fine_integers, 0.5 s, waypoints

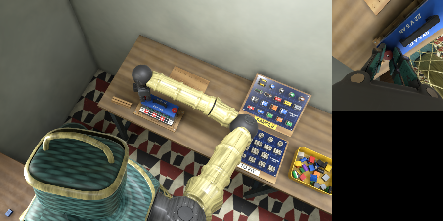R 574 114 922, 0 0 -100, -89 -45 0, 21. Base. Camera 64 -168 2269, 33 11 -94, 34 -94 1
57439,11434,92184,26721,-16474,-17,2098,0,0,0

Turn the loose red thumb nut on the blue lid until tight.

57451,11397,92095,29666,-10231,-10,3315,-6,0,-2
